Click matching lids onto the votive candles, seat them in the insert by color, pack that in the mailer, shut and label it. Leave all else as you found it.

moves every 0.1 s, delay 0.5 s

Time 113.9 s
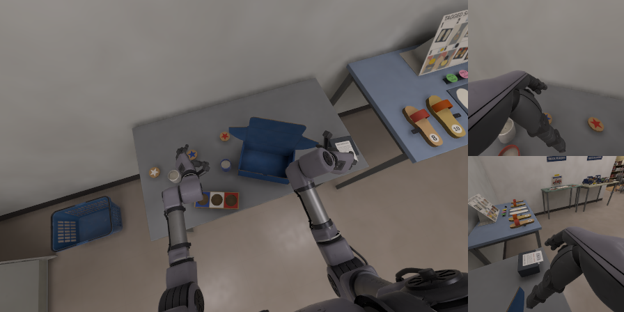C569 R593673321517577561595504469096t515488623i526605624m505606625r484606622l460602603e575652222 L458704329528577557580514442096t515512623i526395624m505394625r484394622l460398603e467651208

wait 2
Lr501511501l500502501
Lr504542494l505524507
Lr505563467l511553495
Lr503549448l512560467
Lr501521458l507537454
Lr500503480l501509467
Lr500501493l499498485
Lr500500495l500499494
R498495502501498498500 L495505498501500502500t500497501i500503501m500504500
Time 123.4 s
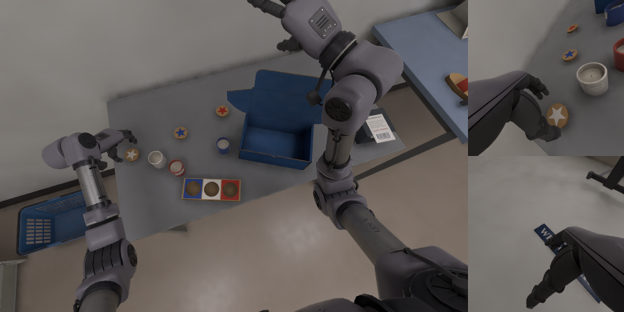C569 R518572351455548575444419518096t515488623i526605624m505606625r484606622l460602603e568638274 L398675323500600500456500410068t515494624i524412626m505412625r489460566l473463560e425634235

L500505500500502500500
hold
hold
hold
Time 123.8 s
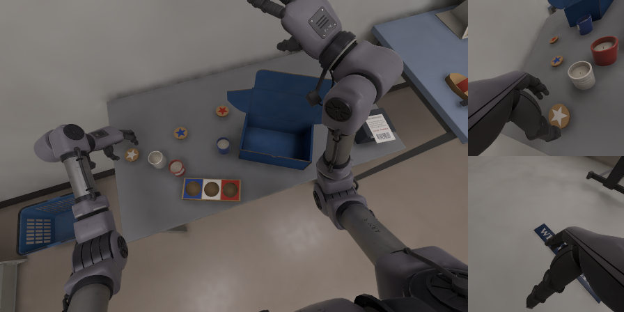C569 R518572351455548575444419518096t515488623i526605624m505606625r484606622l460602603e568638273 L398675323500600500436500423068t515494624i524412626m505412625r489460566l473463560e422629239

hold
L500511499t500498500i500502500m500502500
L500521499t500493500m500503500
L500524499t500498500i500501500m500501500
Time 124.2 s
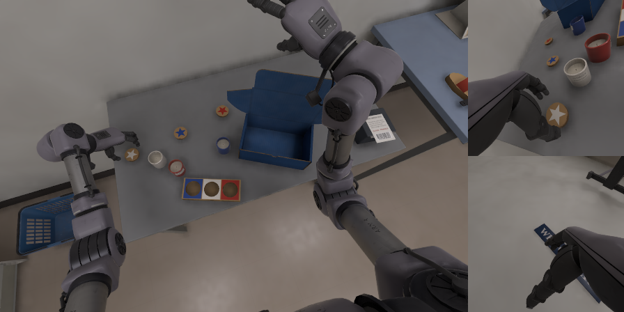C569 R518572351455548575444419518096t515488623i526605624m505606625r484606622l460602603e568638273 L398676323500600500433500425068t515494624i524412626m505412625r489460566l473463560e422629240

L500519500t500497500i500503500m500503500
L500510500t500496500i500504500m500505500
Li500504500
Li500504500m500504500
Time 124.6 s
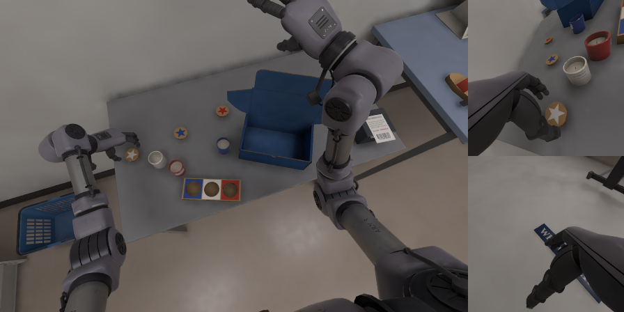C569 R518572351455548575444419518096t515488623i526605624m505606625r484606622l460602603e568638273 L398680323500600500434500425064t515492624i524413626m505413625r489460566l473463560e422629240

Lt500494500i500503500m500503500r500500499
Lt501481497i499509499m500509498r500500497l500500498
Lt502468493i499515498m500515496
Lt503468492i499516498m500517496r500500497l500500497
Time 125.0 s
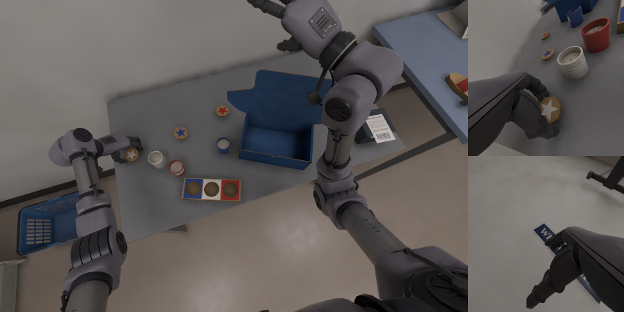C569 R518572351455548575444419518096t515488623i526605624m505606625r484606622l460602603e568638273 L398686323500600500434500425056t515488624i524417626m505418625r489460566l473463560e423629240

Lt503472493r500500497
Lt503477495i499512498m500513497l500500498
Lt502482497i499509499m500510498r500500497l500500498
Lt501487498i500507499m500508499l500500498
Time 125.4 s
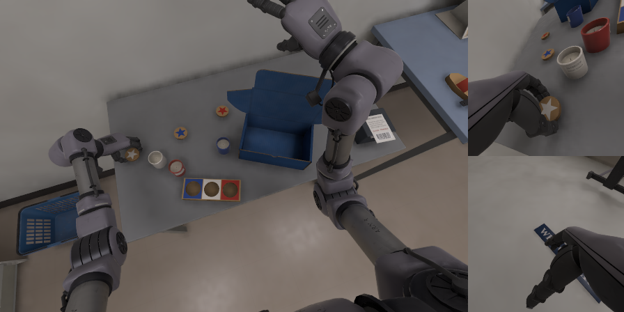C569 R518572351455548575444419518096t515488623i526605624m505606625r484606622l460602603e568638273 L398685323500600500434500425049t515483624i524420625m505420625r489460564l473463558e423629240

Lt501491499i500505500m500506500r500499497l500500498
L500498500t501494500i500503500m500504500l500499498
L502490499t501495500r500499499
L506480498t501494499r500499500l500499499
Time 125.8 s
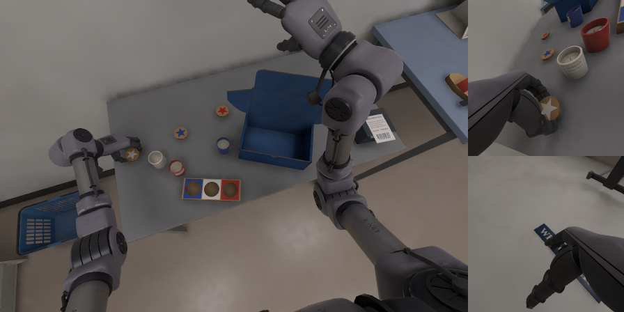C569 R518572351455548575444419518096t515488623i526605624m505606625r484606622l460602603e568638273 L398685323500600500434500425049t515484624i523420625m505420625r489460560l473463555e423629240

L515471495t500491499m500505499l500499499
L525467493t500488498i500505499m500506498r500499499l500499499
L534469491t500486498i500506499m500507498l500499499
L540473491r500499499l500499499
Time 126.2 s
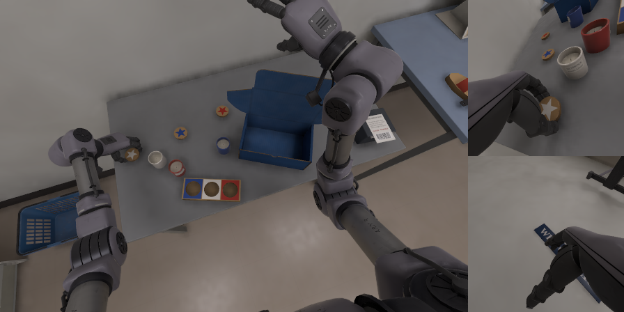C569 R518572351455548575444419518096t515488623i526605624m505606625r484606622l460602603e568638273 L398684323500600500434500425051t515485625i523420626m505420626r488459558l473462553e423629240

L543482491r500499499
L543489492
L532499494
L520504496t502488499
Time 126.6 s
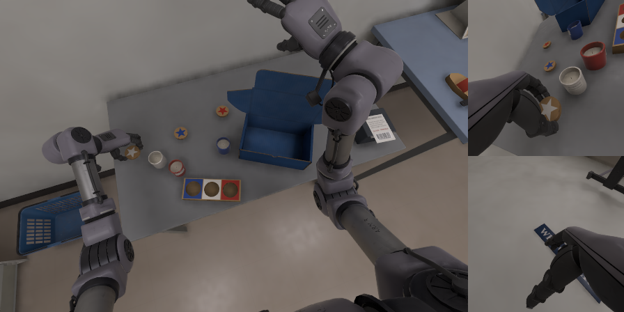C569 R518572351455548575444419518096t515488623i526605624m505606625r484606622l460602603e568638274 L407671320500600500434500425050t515485624i523420625m505420625r488458557l472461552e428635235

L508506498
L503503499
hold
hold
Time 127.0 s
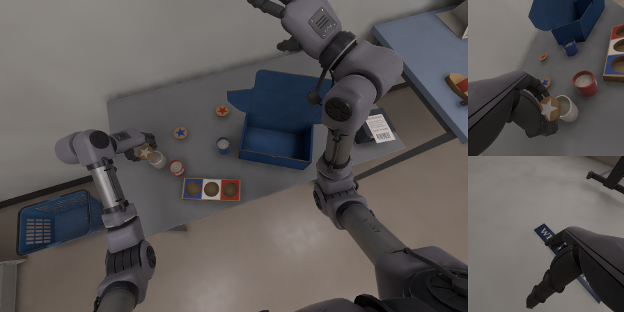C569 R518572351455548575444419518096t515488623i526605624m505606625r484606622l460602603e568638274 L423666317500600501434500425050t514485624i523420625m505420625r488457556l472460551e440640232

hold
L500506500t500489498i500504500m500506499
L499511500t500492499i500503500m500504499
L500514499t500497500i500501500m500502500
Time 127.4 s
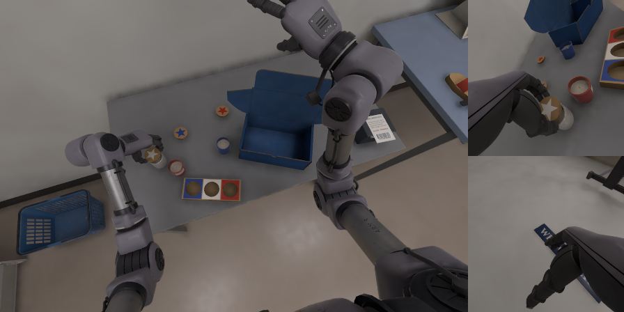C569 R518572351455548575444419518096t515488623i526605624m505606625r484606622l460602603e568638273 L426668316500600500434500425050t515485625i523420625m505420625r488457556l472460551e442641231

L500511499t500501500i500500499m500499500
L500507500i500499500
Lt500501500m500499500
Li500499500m500499500
Lt500503500i500497500m500497500
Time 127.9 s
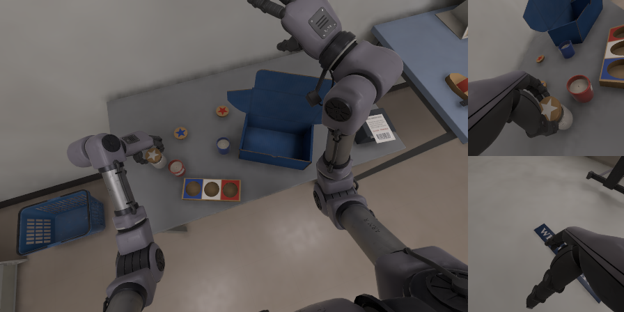C569 R518572351455548575444419518096t515488623i526605624m505606625r484606622l460602603e568638273 L426671316500600500434500425050t515485624i523420625m505420625r488457556l472460551e442642231

Lt500507500i501494500m500494500r500501503l500501502
Lr500501505l500502505
Lt500504500r500501505l501502506
L500499500r500501505l500501505
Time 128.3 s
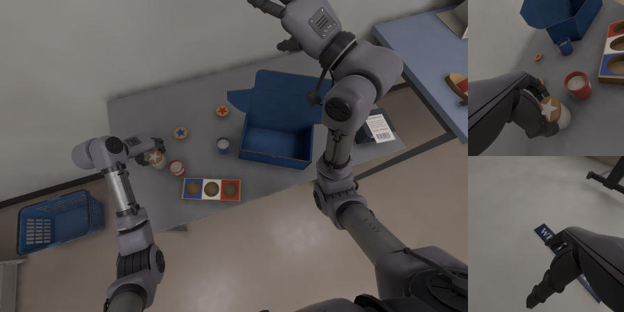C569 R518572351455548575444419518096t515488623i526605624m505606625r484606622l460602603e568638273 L426673316500600500434500425054t515487625i524418625m505418625r488457556l472460551e442642230

L500493500r500501504l500500503
L501486501r500502504l500500502
L507486508
L513492514
L517498518
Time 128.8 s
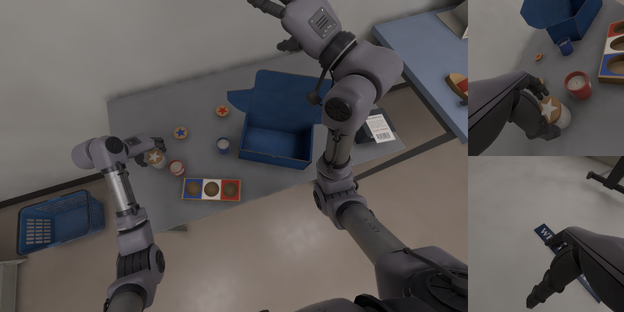C569 R518572351455548575444419518096t515488623i526605624m505606625r484606622l460602603e568638273 L426673316500600500434500425066t515494625i524413625m505413625r488458561l473462557e442642230

L516501517
L510505511
L504509504
L501515497
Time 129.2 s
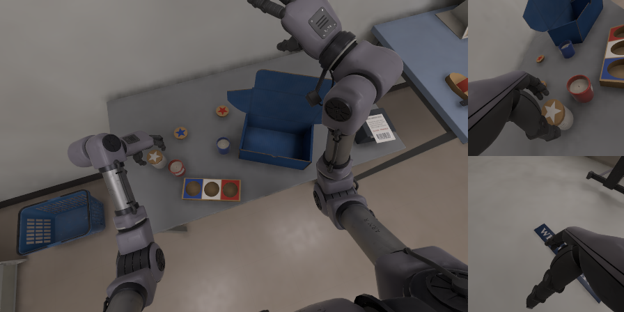C569 R518572351455548575444419518096t515488623i526605624m505606625r484606622l460602603e568638273 L427669318500600500434500425066t515494625i524413625m505413625r489460566l473462559e445640234

L501517493
L501518492
L501515493t499499500
L500504496500501498500
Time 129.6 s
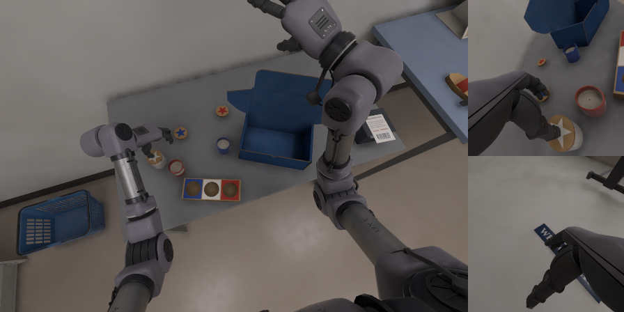C569 R518572351455548575444419518096t515488623i526605624m505606625r484606622l460602603e568638273 L433670324500600500434500425066t515494625i524413625m505413625r489460566l473462559e448639237

L499493498
L493490494
L487492488
L483502482
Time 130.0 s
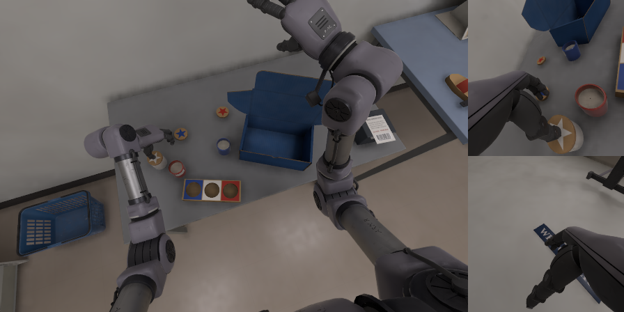C568 R518572351455548575444419518096t515488623i526605624m505606625r484606622l460602603e568638273 L433671323498600499434498425067t515494624i524413625m505413625r489460566l473462559e449639237

L484507482t501497500i500503500m500502500
L490511489t501494500i499506500m500505500
L496512496m500505500
L500509500t500495500i500504500m500505500
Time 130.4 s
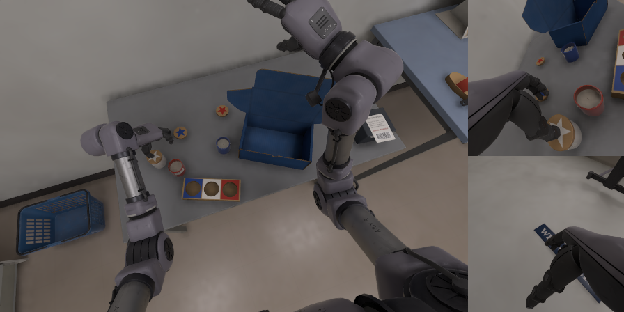C569 R518572351455548575444419518096t515488623i526605624m505606625r484606622l460602603e568638274 L431668322499600499433499426066t514494624i524413625m505413625r489460566l473462559e446639236

L501504500t500496500m500502500
Lt500487499i499507500m500506499r500499498l500500498
Lt501477496i499512499m500510498r500500497
Lt502467492i499517497m500515496r500500497l500500497
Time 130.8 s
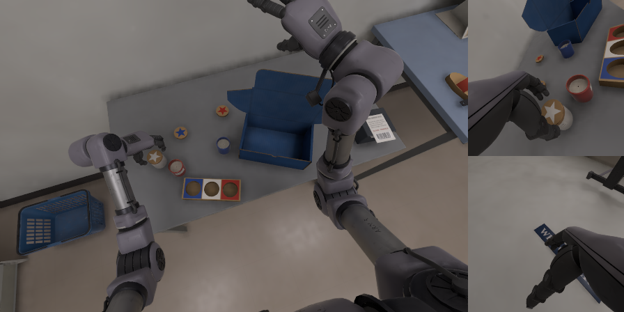C569 R518572351455548575444419518096t515488623i526605624m505606625r484606622l460602603e568638274 L426672316500600500433500426058t515490624i524417625m505416625r489460566l473462559e442642231

L500499500t503472494i499514498m500513497r500500497
L500494500t503475495i499514498r500500497l500500498
L500489500t503480497i499512499m500511498r500500497l500500498
L499489501t502485498i499509499m500508499r500499497l500500498
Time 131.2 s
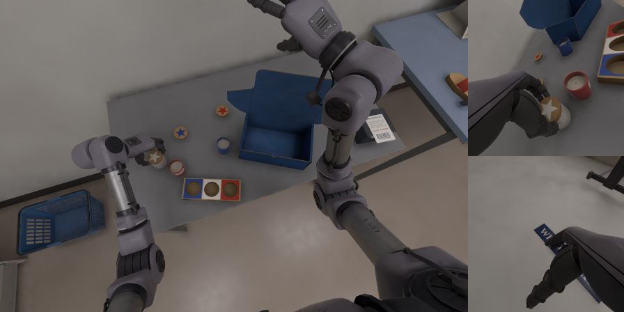C569 R518572351455548575444419518096t515488623i526605624m505606625r484606622l460602603e568638273 L426673316500600500433500426050t515485624i523421625m505420625r489460564l473462558e442642230

L499493501t502489498i499507499m500506499r500499497l500499498
Lt501491499i500505499m500504499l500499498
Lt501493500i500504500m500503500r500499498
Lr500499500l500499499
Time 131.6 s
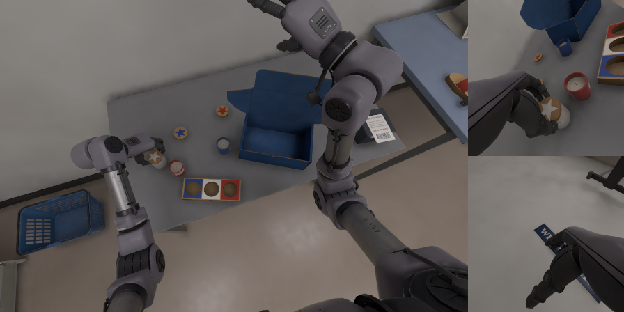C569 R518572351455548575444419518096t515488623i526605624m505606625r484606622l460602603e568638274 L426671316500600500433500426049t515484624i523421625m505421625r489460560l473462555e442642231

Lt501490499i500505500m500504499r500499500
Lt501489498i499506499r500499500l500499499
L500501500r500499499
L500505500m500505499
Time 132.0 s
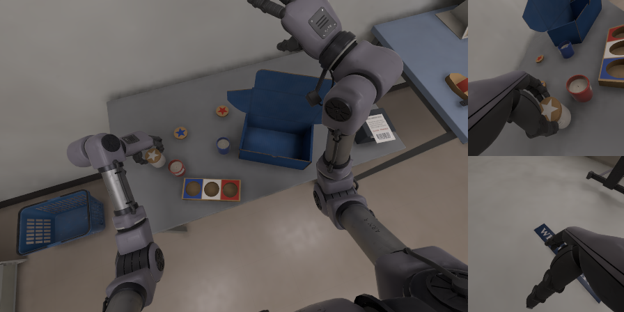C569 R518572351455548575444419518096t515488623i526605624m505606625r484606622l460602603e568638274 L426670316500600500433500426050t515486624i523421625m505421625r488459557l473461553e442641231

L500509500t500494500i500503500m500503500
L500510500t500499500i500501500m500501500r500500501
L500507500t500501500i500499500m500499500
hold
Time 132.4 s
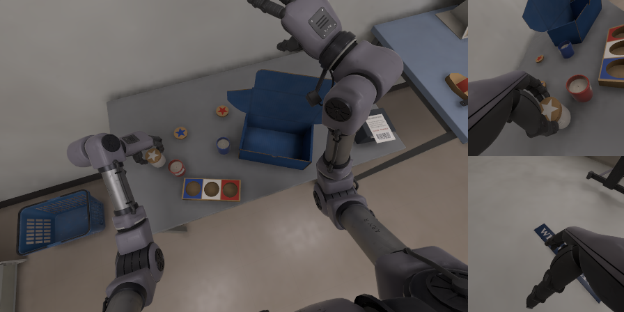C569 R518572351455548575444419518096t515488623i526605624m505606625r484606622l460602603e568638273 L426670316500600500433500426050t515485624i523421625m505420625r488457557l472460551e442641231

Lt500501500i500499500m500498500
Li500499500
Lt500504500i500496500m500495500
Lt500506500i501493500m500494500r500502504l500501504
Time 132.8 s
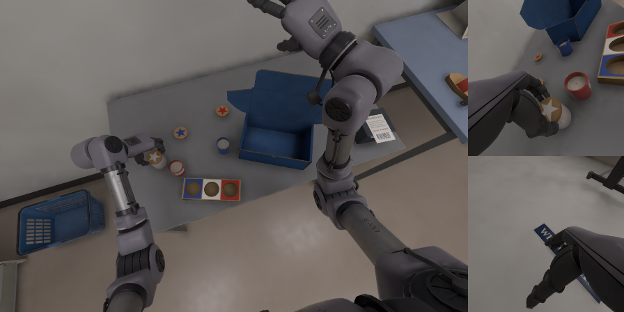C569 R518572351455548575444419518096t515488623i526605624m505606625r484606622l460602603e568638274 L426673316500600500433500426052t515487624i523420625m505420626r488457557l472460551e442642231

Lt500501500i500499500m500500499r500502506l501502505
L498493499500499500500t500502500i500499500m500499500r500502506l501502506
L493484498500497500500t500503500i500497500m500497500r500501504l500501504
L479481494500494500500r500501503l500500503
L463484490500491500500r500500502
L453492485500490500500
